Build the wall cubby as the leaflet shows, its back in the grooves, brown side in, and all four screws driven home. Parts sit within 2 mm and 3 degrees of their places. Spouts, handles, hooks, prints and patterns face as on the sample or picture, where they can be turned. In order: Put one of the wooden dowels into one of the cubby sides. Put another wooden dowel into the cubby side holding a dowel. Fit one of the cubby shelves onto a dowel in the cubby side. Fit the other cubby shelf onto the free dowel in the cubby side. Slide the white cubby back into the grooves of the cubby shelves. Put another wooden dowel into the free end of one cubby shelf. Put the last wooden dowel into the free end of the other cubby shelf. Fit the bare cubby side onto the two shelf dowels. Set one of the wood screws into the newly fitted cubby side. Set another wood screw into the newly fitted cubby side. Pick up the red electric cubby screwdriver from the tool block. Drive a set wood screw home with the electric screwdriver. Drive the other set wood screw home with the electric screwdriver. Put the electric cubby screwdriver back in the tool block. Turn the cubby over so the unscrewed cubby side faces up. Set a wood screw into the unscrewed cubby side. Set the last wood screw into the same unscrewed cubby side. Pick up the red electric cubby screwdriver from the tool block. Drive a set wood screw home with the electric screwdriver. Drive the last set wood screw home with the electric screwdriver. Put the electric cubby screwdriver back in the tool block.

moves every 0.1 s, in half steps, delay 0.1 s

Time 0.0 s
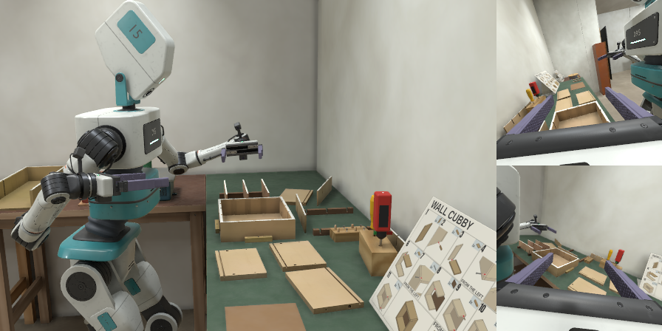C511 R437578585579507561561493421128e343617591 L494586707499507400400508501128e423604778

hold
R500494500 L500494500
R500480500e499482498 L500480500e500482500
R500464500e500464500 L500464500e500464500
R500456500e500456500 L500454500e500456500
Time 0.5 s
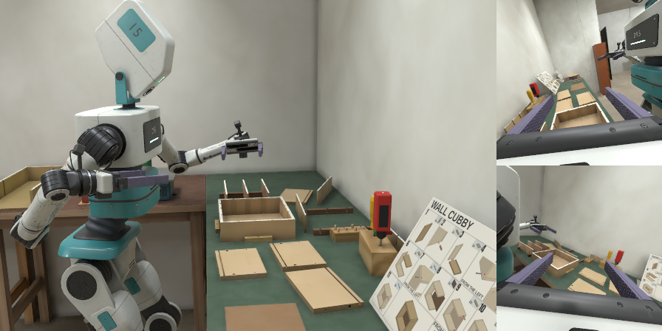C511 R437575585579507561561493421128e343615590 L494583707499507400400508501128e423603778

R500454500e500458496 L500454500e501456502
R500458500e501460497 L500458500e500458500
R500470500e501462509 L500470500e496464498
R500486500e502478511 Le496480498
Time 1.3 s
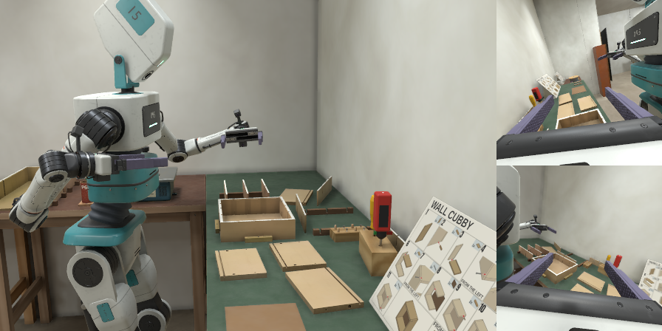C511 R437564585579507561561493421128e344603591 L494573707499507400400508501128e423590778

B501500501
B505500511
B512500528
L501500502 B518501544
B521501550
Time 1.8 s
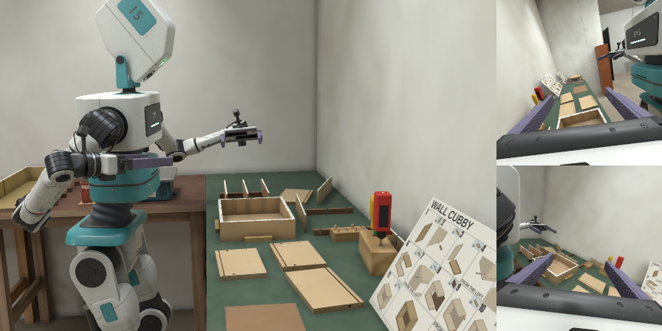C511 R442564587577507564564493423128e349603589 L494573711503507400400508498128e421590779

R501500502 B520501545
R500500500 B514500531
B505500513
hold
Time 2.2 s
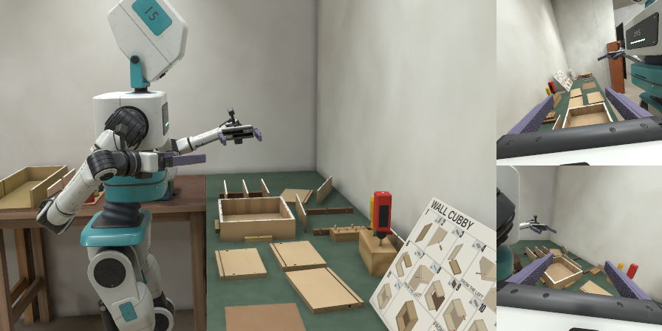C511 R460565595568507573574493433128e366603584 L496573725516507402402508484128e413590783

hold
R499500498 L502500499
hold
hold
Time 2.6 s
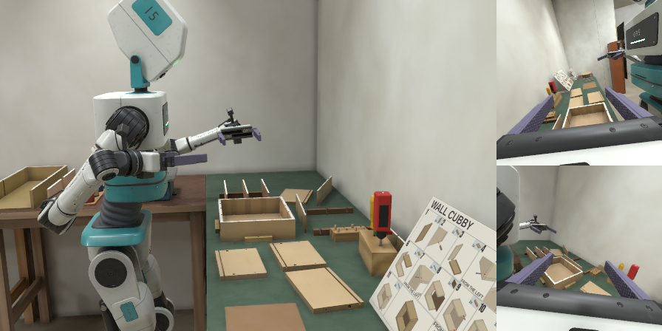C511 R459564595568507573574493433128e366603584 L495573725516507402402508484128e413590783

hold
R502500499
R509502499501500502500
R521504496503502505500e514506484
R533508493503502508500e526512474
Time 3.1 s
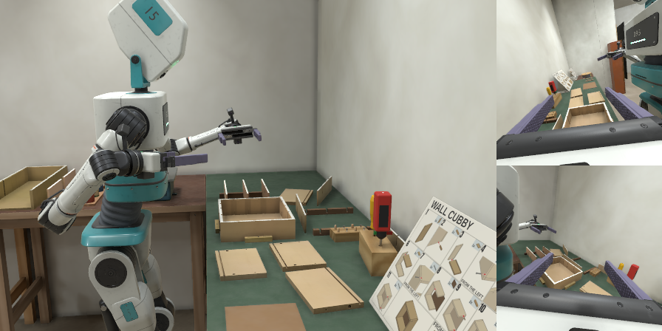C511 R460565594568507573574494433128e367603584 L495573725516507402402508484128e413590783

R548510493502502511500e536514463
R562510494504504514500e545514455
R573510499505502516500e552516448
R576508508506500513500e561512447
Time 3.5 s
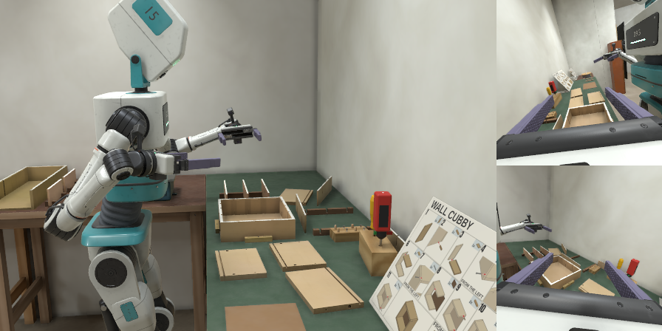C511 R471567593568511572573501431128e375606576 L495573725516507402402508484128e413590783

R575506521504498514500e565510449
R572506535501496513500e569506452
R568506547501494513500e572500452
R565508554500492514500e572496452
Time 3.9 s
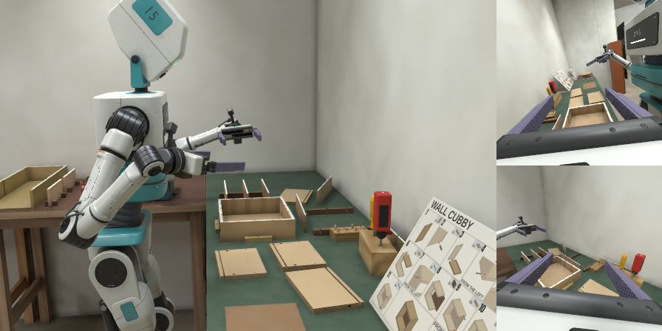C511 R485568597566515574573510433128e389608564 L495573725516507402402508484128e413590783

R561510559497492514500e574488453
R557514561492494514500e574482453
R556518559490498514500e574474453
R551522555487500513500e571468455
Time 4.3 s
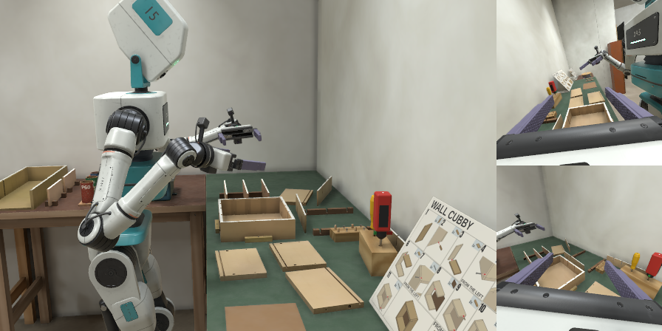C511 R500571611558524578576518438128e406605554 L495573725516507402402508484128e413590783

R547526548484502512500e566462458
R542528540483504511500e559458463
R539532532484506508500e551456465
R536534522483506506500e545454467
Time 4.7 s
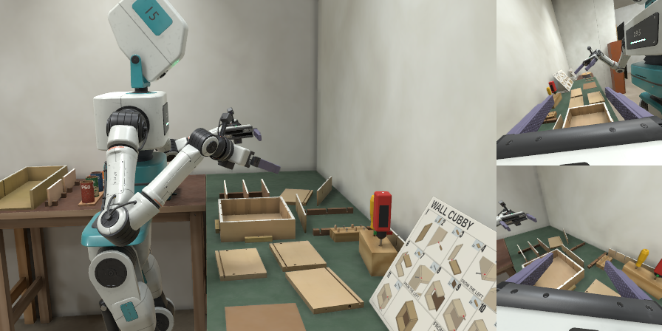C511 R511576622556538574574517435128e421597545 L495573725516507402402508484128e413590783

R532534513482508505500e537452469
R529532505483510503500e531454474
R525530498485510502500e523456476
R522526493487508501500e518460479
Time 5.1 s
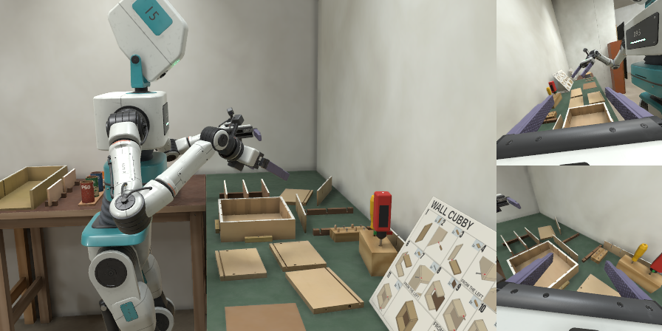C511 R518583625558549564569511429128e430587538 L495573725516507402402508484128e413590783

R517522489488506500500e513466483
R514518489491506501500e510472486
R512514490493506500500e509478492
R509508492494504499500e503486493
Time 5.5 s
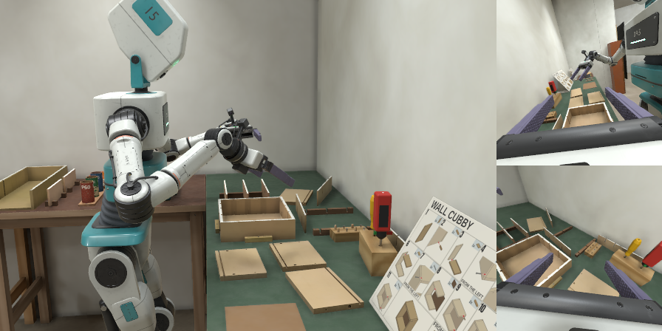C511 R522589623561555556565505424128e433579534 L495573725516507402402508484128e413590783

R502504496e501492497
Re499498498
R500500500
hold
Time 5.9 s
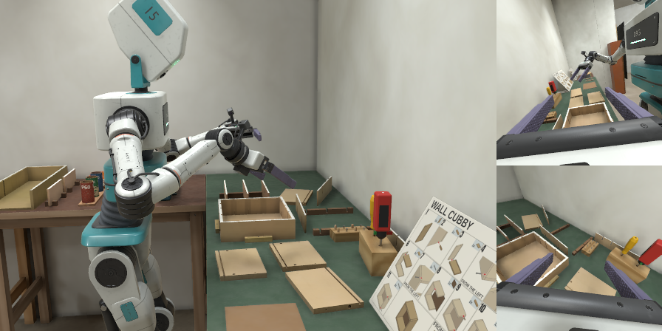C511 R524590622563556554564503423128e434577533 L495573725516507402402508484128e413590783

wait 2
R501502502501500502500
R504504507502502503500e509502504
R509508511505502504500e513502506
R512512516507500507500e517506508
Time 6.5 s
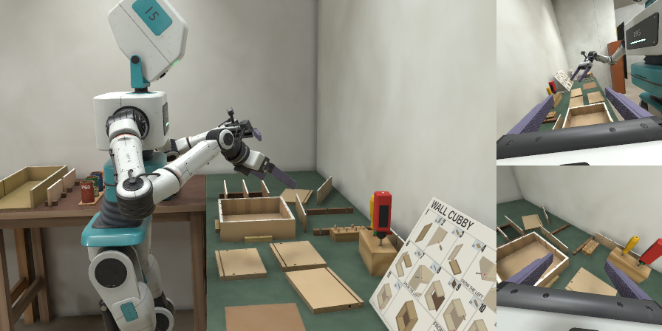C511 R524590622562557554563504423128e435578534 L495573725516507402402508484128e413590783

R517516523508500509500e525510513
R519518530507500512500e536506515
R521522537507500512500e540504518
R523524540509500514500e544502522
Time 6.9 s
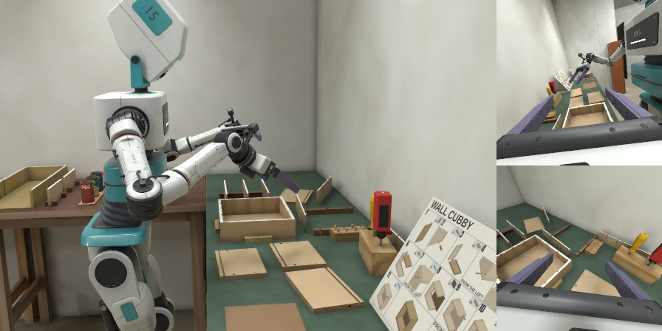C511 R528593628558558557562513423128e441579537 L495573725516507402402508484128e413590783

R523526544507500515500e548500524
R524528549503500517500e557490526
R523530552501500516500e560484528
R525532551497500514500e561478530
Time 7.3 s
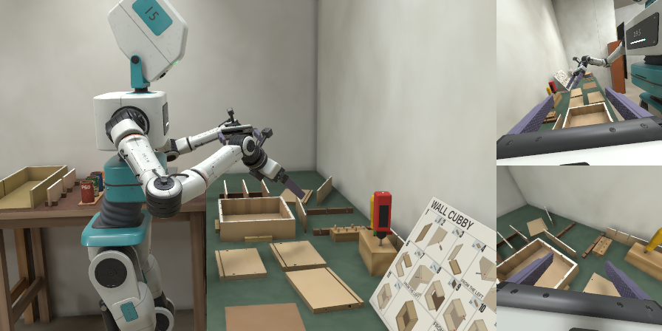C511 R533599638552561560560523424128e452579542 L495573725516507402402508484128e413590783

R526532545494500513500e561472532
R526530538490500511500e558464532
R528530530488500510500e555458531
R533528519485504507500e554452532
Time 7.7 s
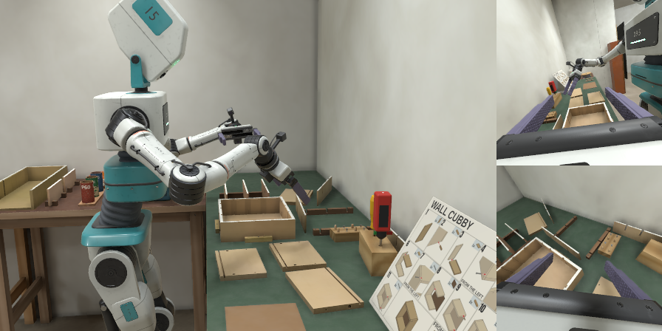C511 R538606648545569557558526423128e465572549 L495573725516507402402508484128e413590783

R536524508483506503500e548448531
R538518497482506502500e542444528
R541512486481508500500e536444527
R541506479480508498500e530446526
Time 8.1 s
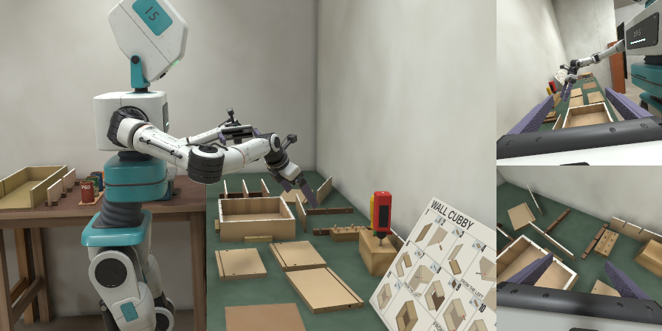C511 R545611650544576548555519419128e476561556 L495573725516507402402508484128e413590783

R540502477482508497500e525450524
R538498474486508497500e517460520
R533494474488508496500e511466514
R526494477490506495500e510470512
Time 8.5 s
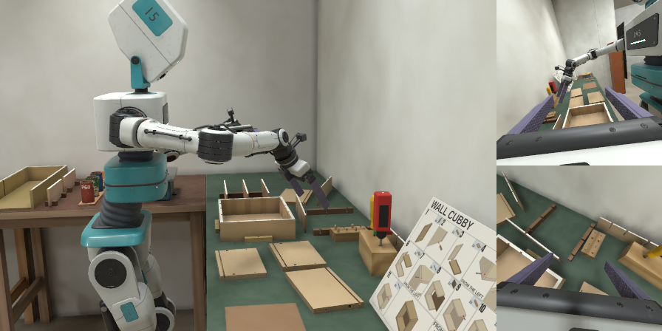C511 R555612645548581533549506413128e481551561 L495573725516507402402508484128e413590783

R516496485493504497500e505480508 Le500500500
R509496492497504499500
hold
hold
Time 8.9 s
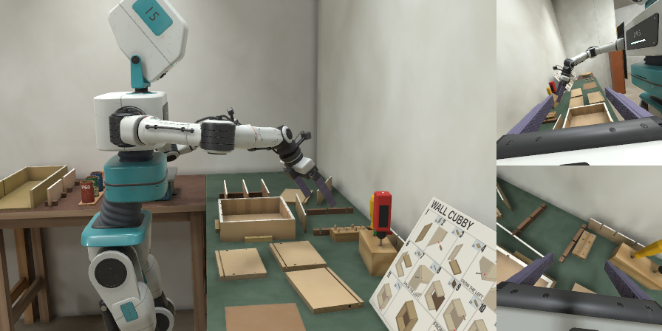C511 R560611642551582527546501411128e482546563 L495572725516507402402508484128e413590783

hold
hold
R511524510500498500460
R520548520500498500460
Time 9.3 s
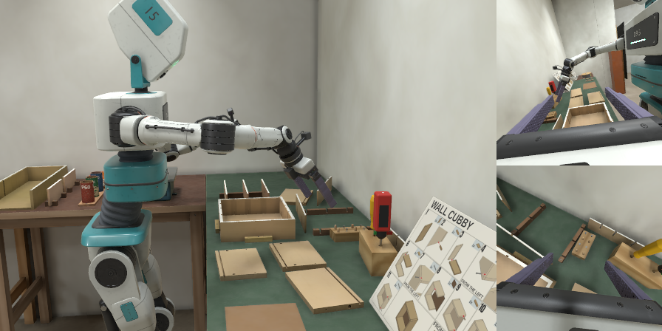C511 R560612642551582526546500411128e482546563 L495573725516507402402508484128e413590783

R522560524500498500460
R521556522
R518544517499500498460
R513530513499500498460
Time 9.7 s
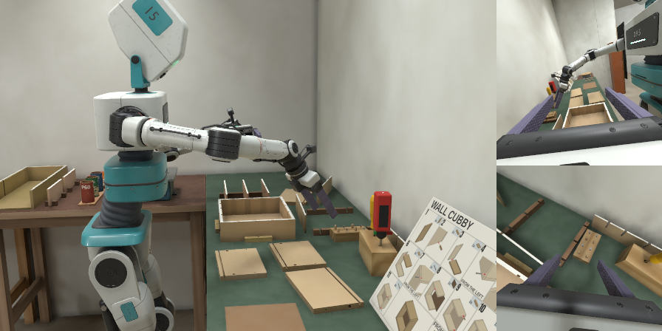C511 R564624647550582527547500412081e485552570 L495573725516507402402508484128e413590783

R506514506500500500460
R501504502500500500466
R500498500
hold
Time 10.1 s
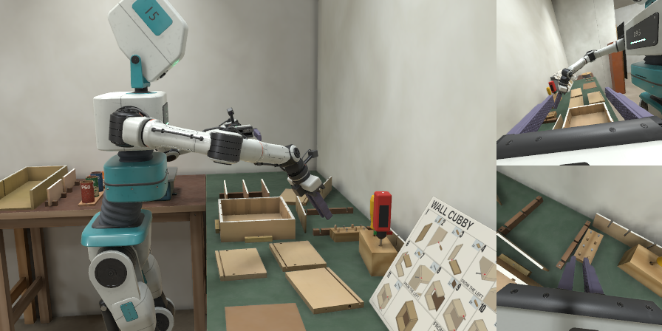C511 R566627648551582526547500412018e486554573 L495573725516507402402508484128e413590783

R503500501
R510504505
R520512509
R527518513
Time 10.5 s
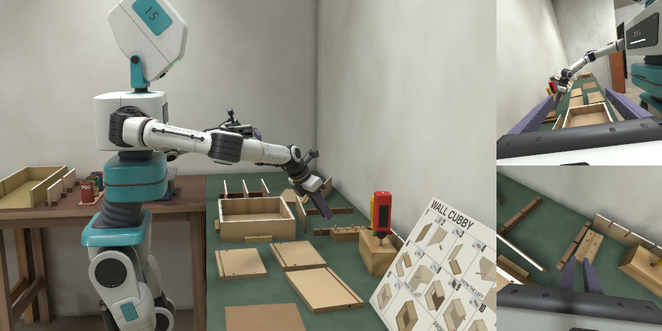C511 R567628649551582527547500412018e486555574 L495573725516507402402508484128e413590783

R531520516
R529522512
R524522511
R516522506
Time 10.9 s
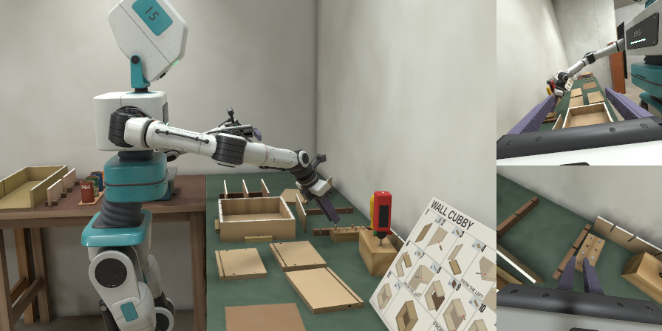C511 R574632652550582526547500412018e488558581 L495573725516507402402508484128e413590783

R508522505
R504518502
R502512499500500500482
R500508500
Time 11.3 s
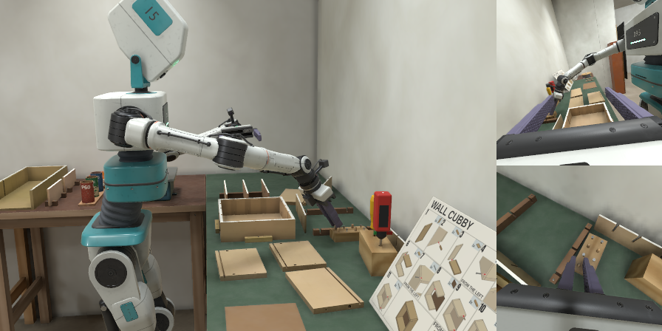C511 R575637653551582527547500412018e489561585 L495573725516507402402508484128e413590783

R500504500
hold
hold
hold
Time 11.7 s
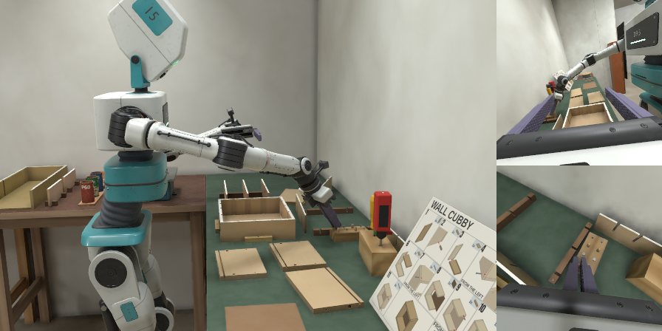C511 R575637653550582527547500412006e489561585 L495573725516507402402508484128e413590783

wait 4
R500498500
R500494500
R500486500
R500478500
R497470499
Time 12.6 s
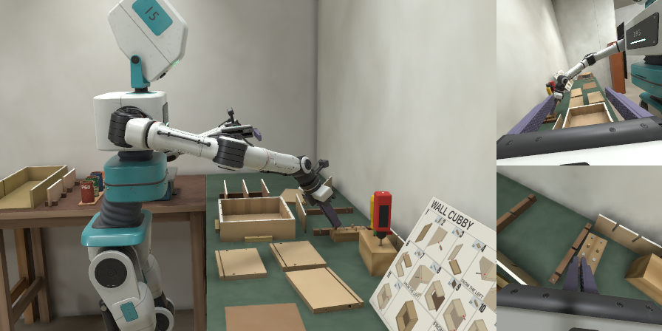C511 R575636653550582527547500412006e489560585 L495573725516507402402508484128e413590783

R491464496500498500500
R476466489501492502500e493476462
R457474480502488503500e486476445
R435480472502482503500
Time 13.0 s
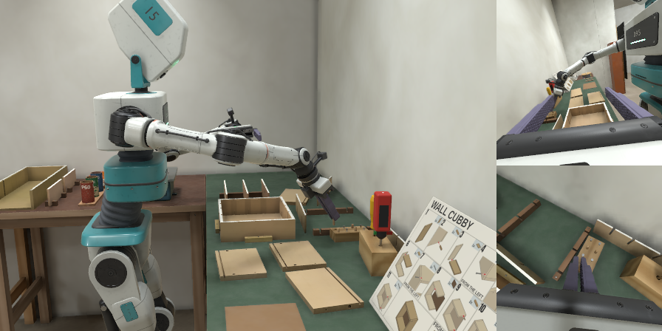C511 R573629651550582528549500413006e488556580 L495573725516507402402508484128e413590783

R416488465503476505500
R403494459505470504500
R393498459504468502500
R391498458502466503500
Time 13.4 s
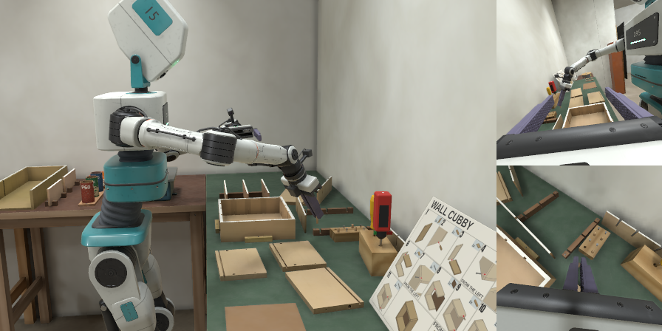C511 R556626644542582538563503422006e481554561 L495573725516507402402508484128e413590783

R392498460501464502500
R390500461502464499500e432488430
R388500462502464499500
R388502462501464497500
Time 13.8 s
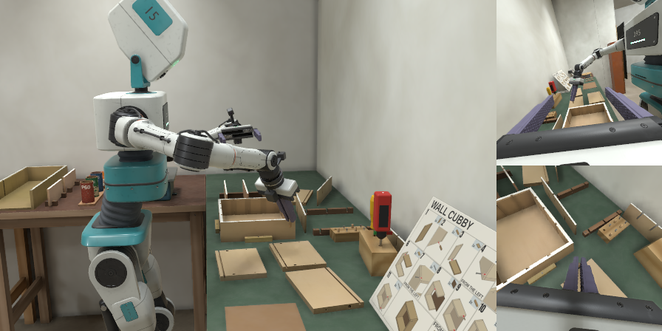C511 R532625634532582548580504441006e466552544 L495573725516507402402508484128e413590783

R389506464499464498500
R390510465499466498500
R393516466499466498500
R400522469497470499500
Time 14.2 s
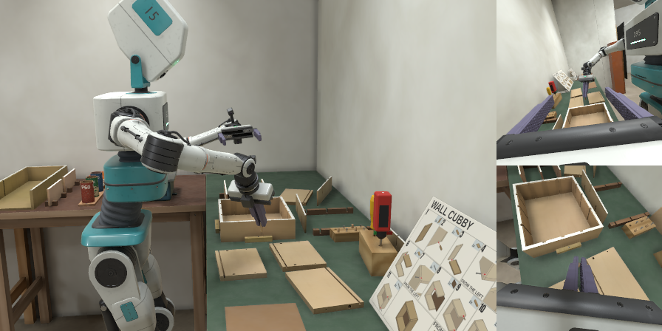C511 R508626626521581555593501463006e449551532 L495573725516507402402508484128e413590783

R412526473497474499500
R428526479498478501500
R445524485498484501500
R466518491498490501500
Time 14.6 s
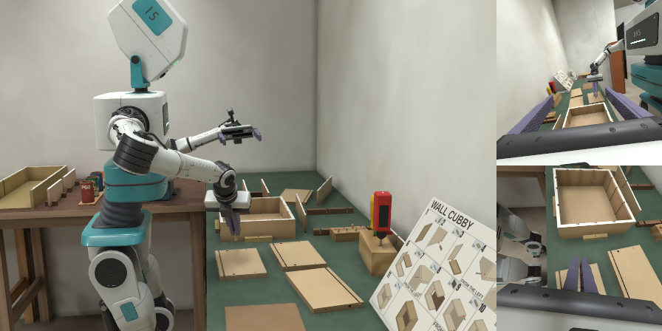C511 R489631620510582557598500482006e437550527 L495573725516507402402508484128e413590783

R482512495500494500500
R492506498
hold
hold
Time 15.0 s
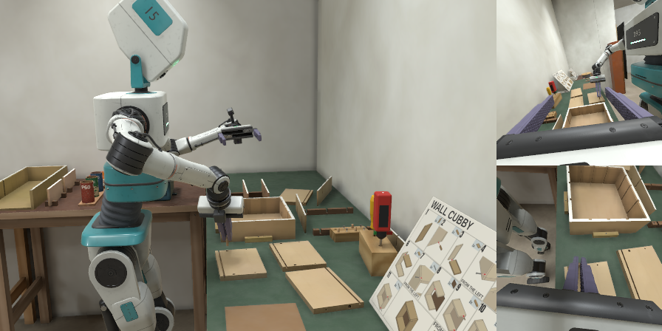C511 R483633618507582557599500488006e434550526 L495573725516507402402508484128e413590783

R500500500
R500502500
R501506497
R500512496
R498516497
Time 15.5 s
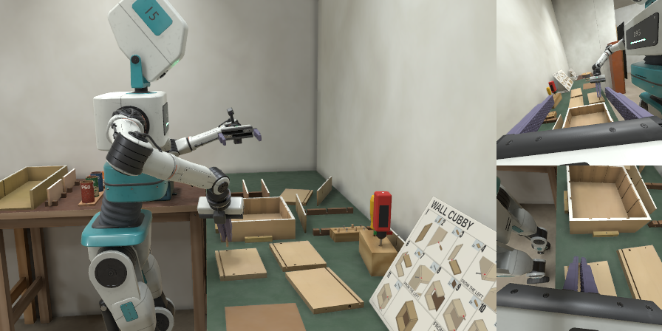C511 R483634618507582557599500488006e434550526 L495573725516507402402508484128e413590783

R499518498
R501516497
R502512499
R500508500
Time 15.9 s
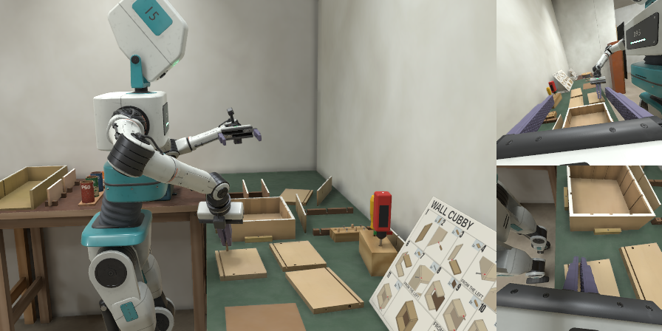C511 R483638618507582557599500488006e435551526 L495573725516507402402508484128e413590783

R499506498
hold
hold
R499512498
R499518498
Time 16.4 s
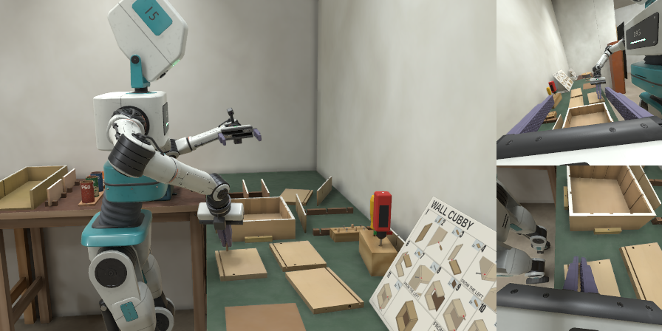C511 R483638618507582557599500488006e435551526 L495573725516507402402508484128e413590783

R497522499
R496524498
R496526498
R496526498
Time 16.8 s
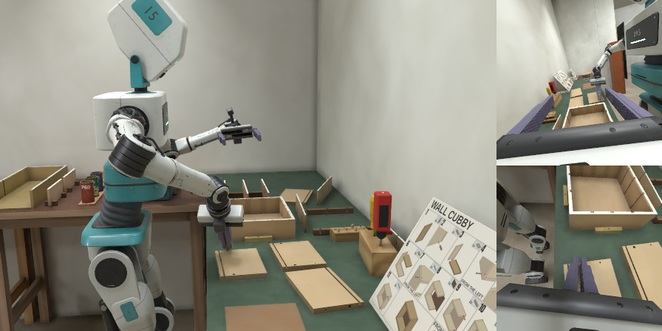C511 R483640618508581558599499488006e436551527 L495573725516507402402508484128e413590783

R496528498
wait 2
R496520498
R496514498498500504516
R497508499
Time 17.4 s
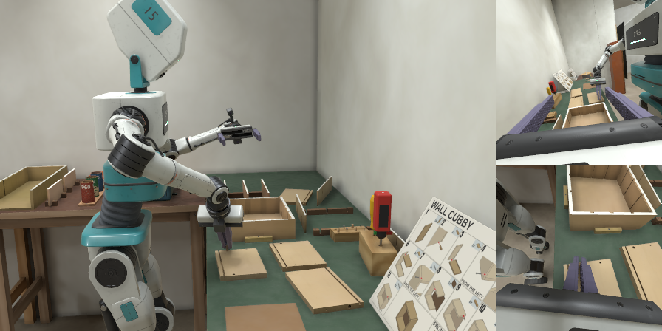C511 R483640618508581558599499488006e436551527 L495573725516507402402508484128e413590783

R499502498497500502500
R499500498
R500494500
R504484502
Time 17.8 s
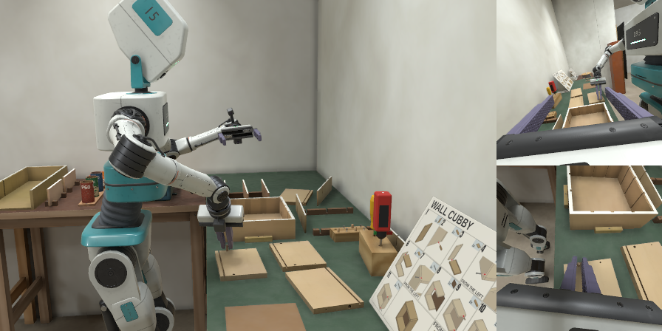C511 R483640618507582557599500488022e436551527 L495573725516507402402508484128e413590783

R511474502500504500496
R529470508500510500500
R551470513500518500500e526494507
R578478522500526500500
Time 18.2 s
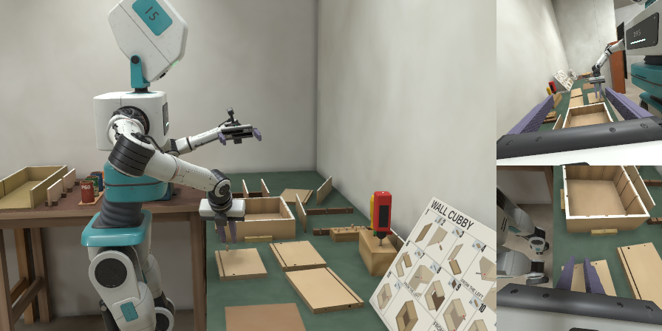C511 R486635618509582557599500484021e436551527 L495573725516507402402508484128e413590783

R598484528500534500500
R612490531500538500500
R619490531500540500500
R619492531500542500500
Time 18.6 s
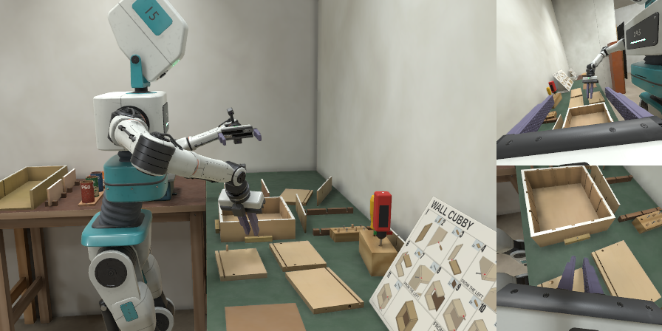C511 R503631623520582554594500465018e449552532 L495573725516507402402508484128e413590783

R619492531499542498500e574510550
R621492530499542498500e574506557
R620492528499542498500e571508564
R620492528501542497500e569508572
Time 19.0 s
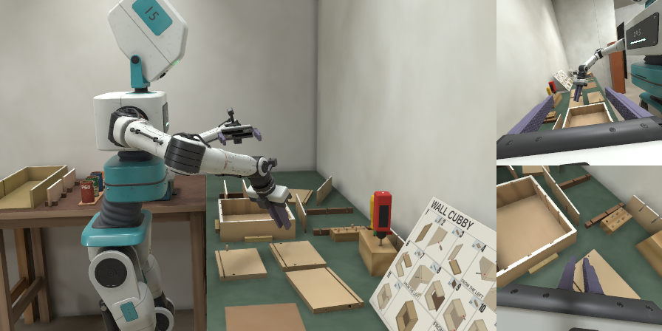C511 R533629632537582543576500435018e466554543 L495573725516507402402508484128e413590783

R617492528501542497500
R603492525500538500500
R587494521500532500500
R562498513499524498500
